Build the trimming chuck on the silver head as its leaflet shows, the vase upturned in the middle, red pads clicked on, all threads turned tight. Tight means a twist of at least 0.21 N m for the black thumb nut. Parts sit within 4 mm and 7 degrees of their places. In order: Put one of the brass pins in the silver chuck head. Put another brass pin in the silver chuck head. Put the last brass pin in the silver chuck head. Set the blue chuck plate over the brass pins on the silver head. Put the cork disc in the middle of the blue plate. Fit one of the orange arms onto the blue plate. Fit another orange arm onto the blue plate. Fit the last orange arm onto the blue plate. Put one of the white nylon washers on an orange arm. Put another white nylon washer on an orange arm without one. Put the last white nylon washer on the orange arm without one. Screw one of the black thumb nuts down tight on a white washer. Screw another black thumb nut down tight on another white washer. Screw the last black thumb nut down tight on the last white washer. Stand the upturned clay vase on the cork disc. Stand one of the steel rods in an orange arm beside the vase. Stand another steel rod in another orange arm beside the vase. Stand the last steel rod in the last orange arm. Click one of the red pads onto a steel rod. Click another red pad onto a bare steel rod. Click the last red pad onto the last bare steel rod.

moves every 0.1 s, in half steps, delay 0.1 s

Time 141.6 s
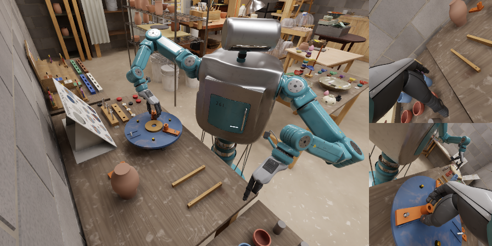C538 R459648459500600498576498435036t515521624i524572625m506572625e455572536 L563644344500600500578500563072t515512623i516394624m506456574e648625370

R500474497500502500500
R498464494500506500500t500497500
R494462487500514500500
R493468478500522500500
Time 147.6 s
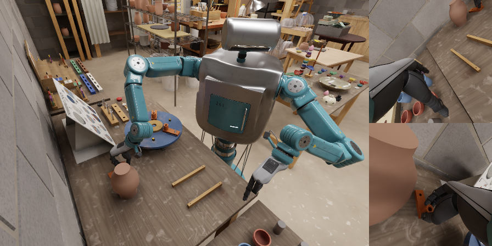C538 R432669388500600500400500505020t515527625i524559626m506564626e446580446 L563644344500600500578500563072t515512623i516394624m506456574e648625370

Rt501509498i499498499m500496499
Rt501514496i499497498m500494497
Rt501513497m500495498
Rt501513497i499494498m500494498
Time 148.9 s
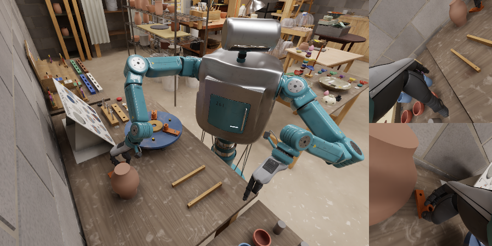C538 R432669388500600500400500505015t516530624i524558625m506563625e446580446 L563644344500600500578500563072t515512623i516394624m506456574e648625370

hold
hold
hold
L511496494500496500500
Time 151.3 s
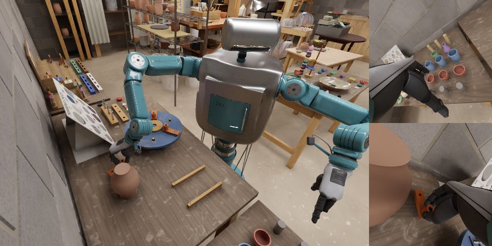C538 R432661388500600500400500505015t515530624i524558625m506563625e445574450 L601635326500600500547500588072t515512623i516394624m506456574e675601384

R512420534500502500500
R519432559500504500500
R527446580500506500500
R531456595502506499500e481478579
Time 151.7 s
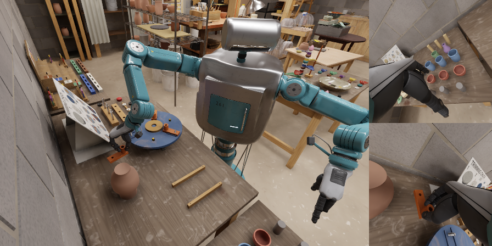C538 R435645397500600499400500507015t515530624i524558625m506563625e442565462 L601635326500600500547500588072t515512623i516394624m506456574e675601384

R534462601502506499500e481488583
R534468601502508499500e484492584
R533472596502508499500e489498577
R529480582e492504565
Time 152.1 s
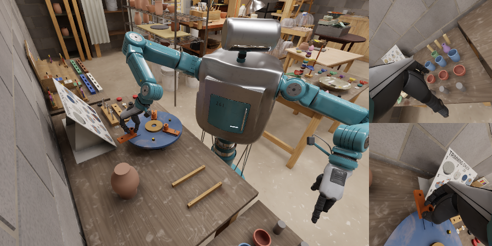C538 R442637418500600499401500511015t515530624i524558625m506563625e439563480 L601635326500600500547500588072t515512623i516394624m506456574e675601384

R521490562503504500500e493508549
R512500539
R505506519
R502504506
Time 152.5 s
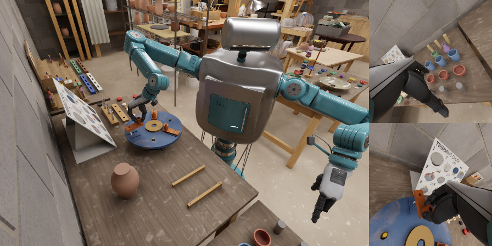C538 R446635429500600499401500513015t515530624i524558625m506563625e438565487 L601635326500600500547500588072t515512623i516394624m506456574e675601384

R500502503
hold
hold
hold
R502506499502506499500
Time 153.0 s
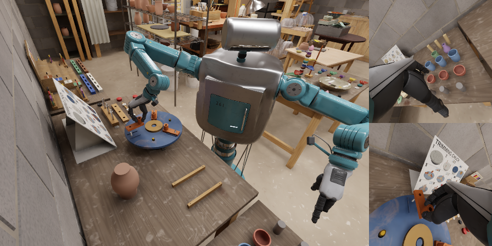C538 R446636430500600500401500514015t515530624i524558625m506563625e438565487 L601635326500600500547500588072t515512623i516394624m506456574e675601384

R502514496502510499500
R502514496503510498500
R502512499503506498500
R500508500502504499500
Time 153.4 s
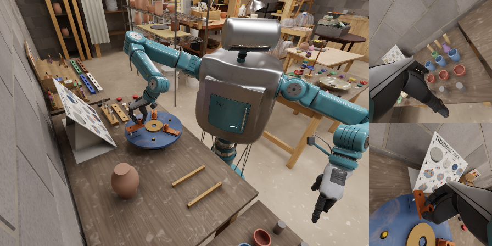C538 R446638429501600502402501520015t515530624i524558625m506563625e438565483 L601635326500600500547500588072t515512623i516394624m506456574e675601384

R500506500500504500500
hold
hold
R500500500
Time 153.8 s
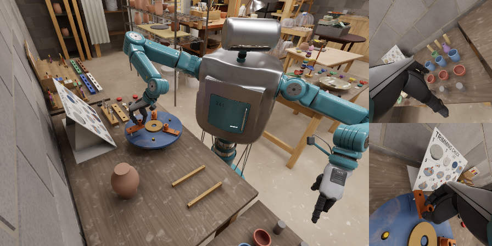C538 R446640429502600502402501522015t515530624i524558625m506563625e438565482 L601635326500600500547500588072t515512623i516394624m506456574e675601384

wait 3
R499502498
R499502498503500500500
R499502498
R499504498
R500508500
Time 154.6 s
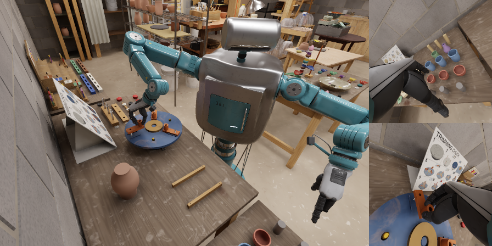C538 R446640429501600503402501521015t515530624i524558625m506563625e438565481 L601635326500600500547500588072t515512623i516394624m506456574e675601384

R500510500
R500510500
R500510500
R500512500
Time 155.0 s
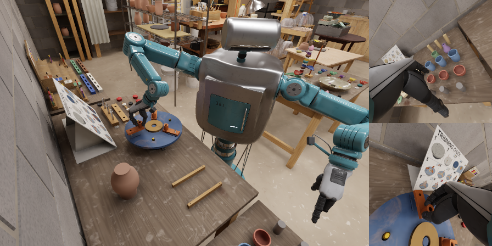C538 R446642429501600503402501521015t515530624i524558625m506563625e438565480 L601635326500600500547500588072t515512623i516394624m506456574e675601384

R500512500
R500510500
R500510500
R498510501
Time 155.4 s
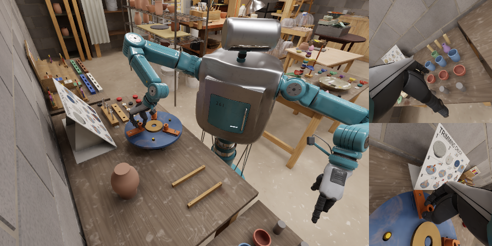C538 R446644429502600503402501522015t515530624i524558625m506563625e438566479 L601635326500600500547500588072t515512623i516394624m506456574e675601384

R498510501
R500510500498500501500
R502510499497500502500
R501508502498500504500
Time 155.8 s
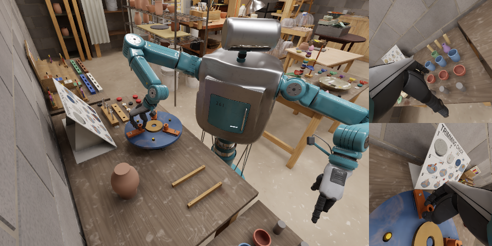C538 R446647429501600502402500522015t515530624i524558625m506563625e438567478 L601635326500600500547500588072t515512623i516394624m506456574e675601384

R501504502498500504500
hold
hold
Rt502511497i499495498m500494498
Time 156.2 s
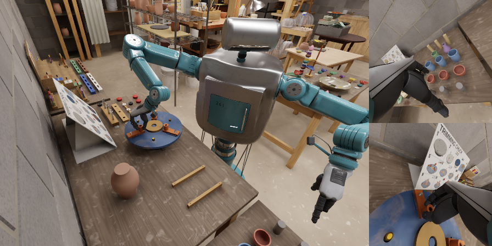C538 R446647429499600501402499522015t515530624i524558625m506563625e438567478 L601635326500600500547500588072t515512623i516394624m506456574e675601384

Rt501504499i500498499m500498499
Rt500499500i500501500m500501500
Ri500501500m500501500
Rt500498500i500502500m500502500
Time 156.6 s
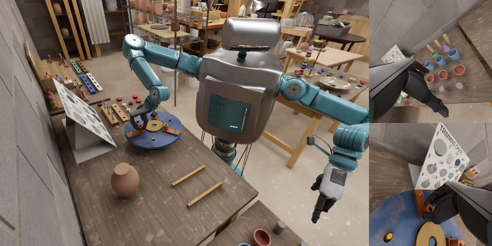C538 R446648429499600501402499522018t515528624i524559625m506564625e438567478 L601635326500600500547500588072t515512623i516394624m506456574e675601384

Rt500498500i500502500m500502500
Rt500495500i500507500m500506500
Rt500493500i500511501m500507500
Rt500495500
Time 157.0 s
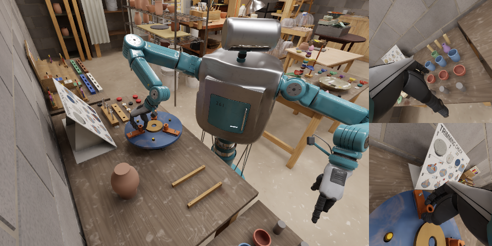C538 R446647429499600501402499522026t515525625i524564625m506568625e438567478 L601635326500600500547500588072t515512623i516394624m506456574e675601384

hold
hold
hold
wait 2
R500490500
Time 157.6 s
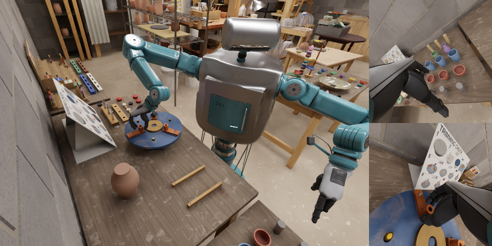C538 R446647429499600501402499522036t515521624i524572626m506572625e438567478 L601635326500600500547500588072t515512623i516394624m506456574e675601384

R500480500
R500468500
R500462500
R500466500
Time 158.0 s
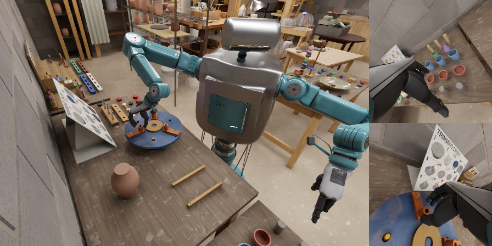C538 R446641429499600501402499522036t515521624i524572626m506572625e438565480 L601635326500600500547500588072t515512623i516394624m506456574e675601384

R500474500
R500486500
hold
hold
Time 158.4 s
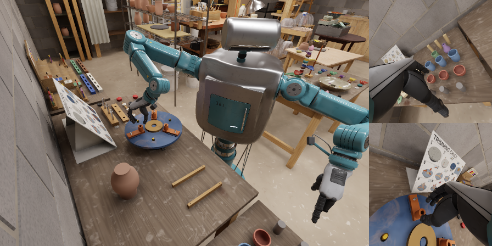C538 R446638429499600501402499522036t515521624i524572626m506572625e439563482 L601635326500600500547500588072t515512623i516394624m506456574e675601384

R500498500 L500498500
R500488500e512466499 L501488502e498492501
R501470502e528424493 L501470502e497484502
R501456502e537400492 L501456502498498501500e494480502
R501456502e535406490 L500456500e493480501
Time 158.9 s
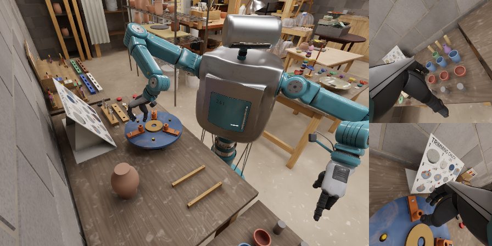C538 R446632429499600501402499522036t515521624i524572626m506572625e444551481 L601629326500600500547500589072t515512623i516394624m506456574e674599384

R499466498e531422488 L499468498500500500500e493484501
R498482497e524446486 L499484498e492494499
R499496498e515474490 L500498497502500499500e494502499
hold
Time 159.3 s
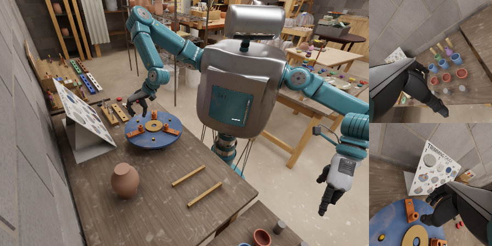C538 R446628429499600501402499522036t515521624i524572626m506572625e449539478 L601625326500600500546500589072t515512623i516394624m506456574e673597384

hold
hold
hold
B496497496
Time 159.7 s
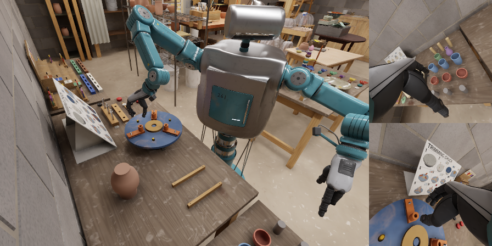C538 R446628429499600501402499522036t515521624i524572626m506572625e449539478 L601625326500600500546500589072t515512623i516394624m506456574e673597384

B487489487
B475479476
L497494510 B465471467
B458467461
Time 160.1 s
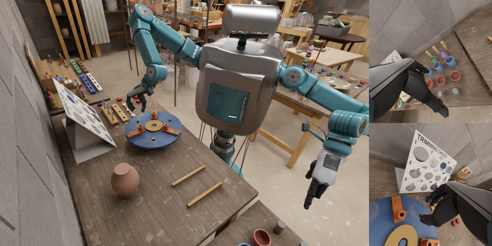C538 R441628449499600501404499528036t515521624i524572626m506572625e447539498 L589625336500600501552499585072t515512623i516394624m506456574e664597390

B455465458
B456465458
B460468462
B467473469
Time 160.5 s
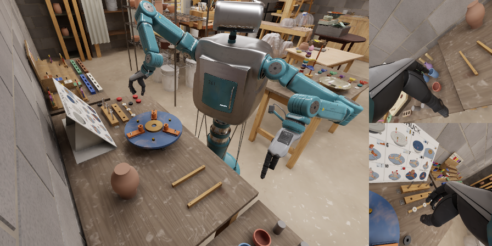C538 R435628491499600501408499540036t515521624i524572626m506572625e447539538 L568624360500600500562500578072t515512623i516394624m506456574e649597403

B477481478
B489491489
hold
hold
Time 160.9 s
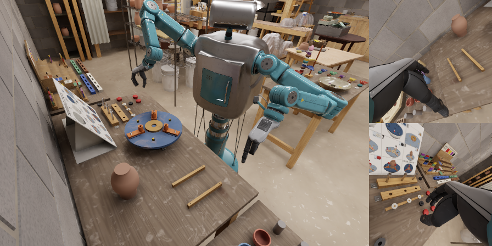C538 R434628505499600501410499544036t515521624i524572626m506572625e448539552 L561625369500600500566500576072t515512623i516394624m506456574e644597408

hold
hold
hold
hold
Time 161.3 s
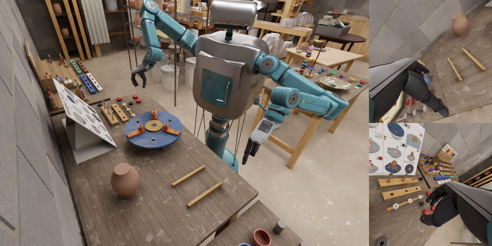C538 R434628504499600501410499543036t515521624i524572626m506572625e448539551 L562625368500600500565500576072t515512623i516394624m506456574e644597408

hold
Rt500498500i499504500m500498499
Rt500490502i497513502m499487491
Rt500478501i496523501m499475475
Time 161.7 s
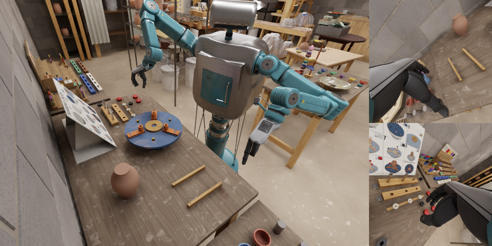C538 R434628504499600501410499543039t514518625i523577627m506568623e448539551 L561625368500600500565500576072t515512623i516394624m506456574e644597408

Rt501472499i495524499m499477462
Rt501477497i494520496m502486461
Rm501496476
hold
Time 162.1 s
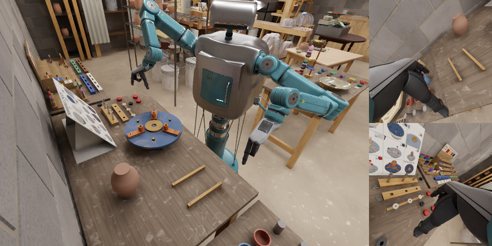C538 R434628504499600501410499543069t515490624i516604624m506544578e448539551 L561625368500600500565500576072t515512623i516394624m506456574e644597408

Rm500500496
hold
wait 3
R498500501
R497498502502498499500
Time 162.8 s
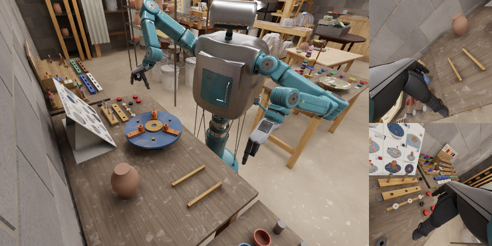C538 R434628504499600501410499543071t515488623i516605624m506544574e448539551 L561625368500600500565500576072t515512623i516394624m506456574e644597408

R491494505502496496500
R486492508502496496500
R481490512503494495500
R478488517504490492500e498512540
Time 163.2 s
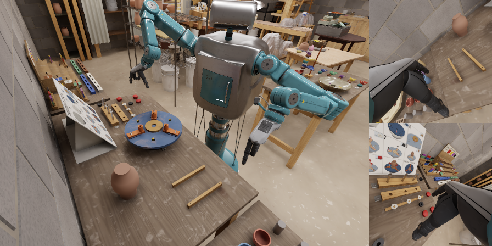C538 R431626506502600503409501540071t515488623i516605624m506544574e448539555 L561625368500600500565500576072t515512623i516394624m506456574e644597408

R475486520504488489500e497518548
R471486525506486488500e498520550
R470486526507484487500e499522554
R469486529506482485500e500528558
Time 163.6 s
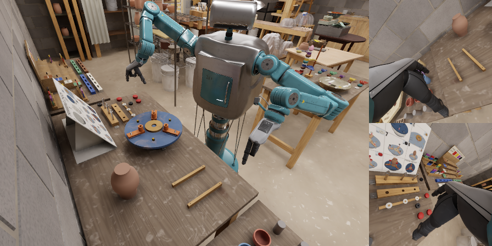C538 R426623511511599508405508531071t515488623i516605624m506544574e448543566 L561625368500600500565500576072t515512623i516394624m506456574e644597408

R470490533504478482500e501536560
R471492538502474480500e504542563
R474498538502470480500e503550562
R476502537501464479500e503558556
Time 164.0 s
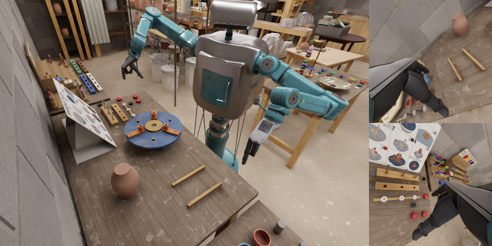C538 R420622518523597513403521514071t515488623i516605624m506544574e448552579 L561625368500600500565500576072t515512623i516394624m506456574e644597408

R477508536500460477500e504566553
R480514533497456477500e504572548
R485520530496452478500
R490528523494448479500
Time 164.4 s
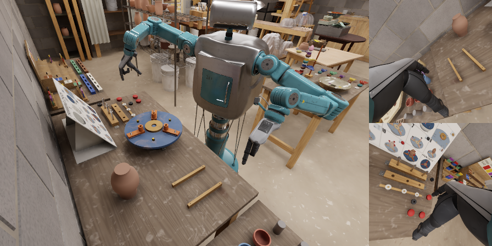C538 R417624526533592519409537483071t515488623i516605624m506544574e449567589 L561625368500600500565500576072t515512623i516394624m506456574e644597408

R491532515491444482500
R494536505486440483500
R496540495486438486500e502582503
R499542488484436490500e500582490
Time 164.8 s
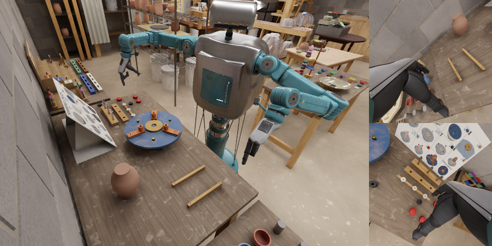C538 R416632527535590526430544444071t515488623i516605624m506544574e450585592 L561625368500600500565500576072t515512623i516394624m506456574e644597408

R501542476481434492500e500584480
R504540466478434495500e500578474
R506540459476434499500e498574466
R506536452476436501500e499568460
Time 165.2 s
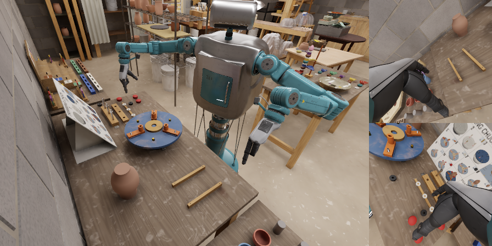C538 R416640521526593527467535412071t515488623i516605624m506544574e449602587 L562625368500600500565500576072t515512623i516394624m506456574e644597408

R508532445477440503500e498560456
R510526444477442506500e499552453
R511524443475446507500e499546453
R511518443476452509500e500540454
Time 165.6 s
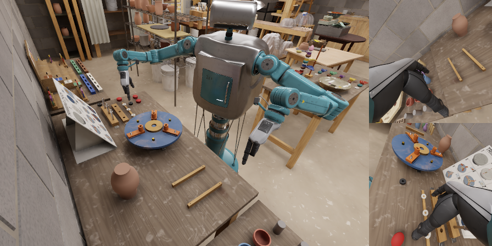C538 R417646509513597518506517402071t515488623i516605624m506544574e449614577 L561625368500600500565500576072t515512623i516394624m506456574e644597408

R512514445479456509500e499534457
R510510449481460508500e499526460
R510508454483466508500e500520464
R509504463485474507500e501516472
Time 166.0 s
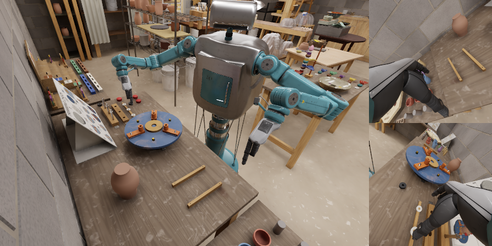C538 R419649497503600506534505406071t515488623i516605624m506544574e449620568 L561625368500600500565500576072t515512623i516394624m506456574e644597408

R508502471488480504500e501512479
R507502479492486503500e500508484
R503502488495492504500
hold
